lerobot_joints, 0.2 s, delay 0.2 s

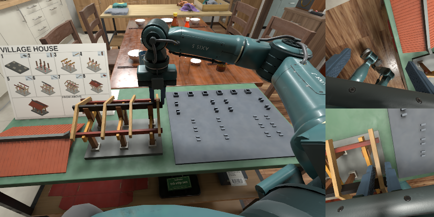R joints 87 44 -81 100 -91 98 -102, 469 -194 163, 0 0 -100, -38 -93 0, 21. L joints 130 62 -113 106 -70 97 -102, 415 311 275, 1 1 -100, 59 -81 0, 110. Torso joints 315. Base. Head -26 43. Camera 104 -36 498, 66 -32 -68, -44 -90 0
{"right_j1.pos": 87.2, "right_j2.pos": 44.0, "right_j3.pos": -80.7, "right_j4.pos": 100.3, "right_j5.pos": -90.7, "right_j6.pos": 97.6, "right_j7.pos": -101.9, "right_grip.pos": 19, "left_j1.pos": 129.6, "left_j2.pos": 61.8, "left_j3.pos": -112.9, "left_j4.pos": 106.1, "left_j5.pos": -69.9, "left_j6.pos": 97.1, "left_j7.pos": -102.3, "left_grip.pos": 100, "t1.pos": 314.7, "forward.pos": 0.0, "left.pos": 0.0, "turn_left.pos": 0.0, "pan.pos": -25.9, "tilt.pos": 43.0}

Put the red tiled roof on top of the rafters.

{"right_j1.pos": 91.2, "right_j2.pos": 46.2, "right_j3.pos": -77.8, "right_j4.pos": 100.9, "right_j5.pos": -86.7, "right_j6.pos": 102.5, "right_j7.pos": -101.8, "right_grip.pos": 19, "left_j1.pos": 120.3, "left_j2.pos": 53.5, "left_j3.pos": -114.6, "left_j4.pos": 97.3, "left_j5.pos": -73.1, "left_j6.pos": 88.4, "left_j7.pos": -94.6, "left_grip.pos": 47, "t1.pos": 314.7, "forward.pos": 0.0, "left.pos": -0.1, "turn_left.pos": 0.0, "pan.pos": -25.8, "tilt.pos": 43.0}
